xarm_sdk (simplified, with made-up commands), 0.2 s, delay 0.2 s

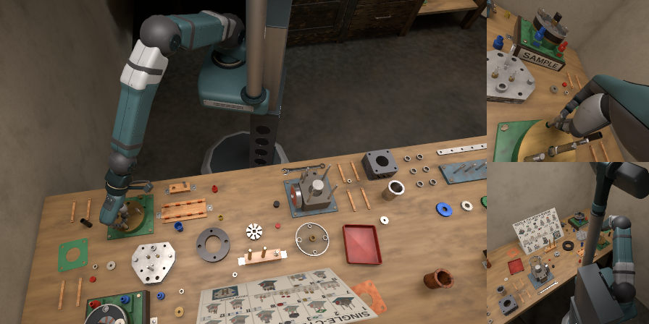R 293 647 92, 3 7 -100, 36 93 7, 1, tips 15 34 125, 16 55 126, 6 45 62. Base. Camera -157 865 1014, 10 -48 -87, -98 -18 -1
arm.set_servo_cartesian([293.3, 646.6, 92.0, 175.9, 0.0, 158.9])
arm.set_gripper_position(7)
arm.move_thumb(14.8, 34.4, 124.6)
arm.move_index(16.0, 55.4, 126.1)
arm.move_middle(6.1, 44.9, 62.5)
base.move(0.0, 0.0, 0.0)

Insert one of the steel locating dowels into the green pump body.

arm.set_servo_cartesian([295.0, 647.1, 85.1, 175.7, -0.4, 158.4])
arm.set_gripper_position(4)
arm.move_thumb(15.7, 44.7, 121.7)
arm.move_index(17.1, 45.4, 122.7)
arm.move_middle(6.1, 44.8, 62.3)
